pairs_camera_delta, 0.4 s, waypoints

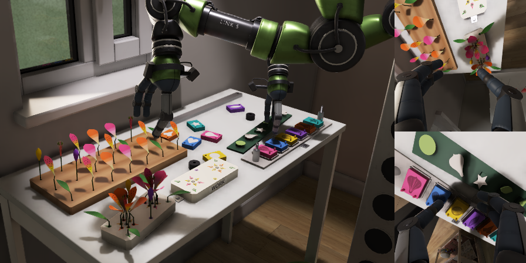R 231 -25 1352, -4 91 42, -1 -42 91, 62, tips 0 -40 145, 12 39 147, -12 39 146. L -102 -24 950, -31 84 45, 46 55 -70, 64, tips 0 41 146, 12 -40 147, -12 -40 147. Base. Camera 608, 4 -90 -43

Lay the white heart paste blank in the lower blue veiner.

R: position x=+36 y=-44 z=+97 rotation rx=-1.5 ry=+48.3 rz=+22.3 grip=+1 thumb thumb_x=+0 thumb_y=+0 thumb_z=+0 index index_x=+0 index_y=+1 index_z=+0 middle middle_x=+0 middle_y=+1 middle_z=+0 | L: position x=+0 y=+0 z=+0 grip=+1 thumb thumb_x=+0 thumb_y=-1 thumb_z=+0 index index_x=+0 index_y=+0 index_z=+0 middle middle_x=+0 middle_y=+0 middle_z=+0 | base forward=+0 left=+0 turn_left=+0.0
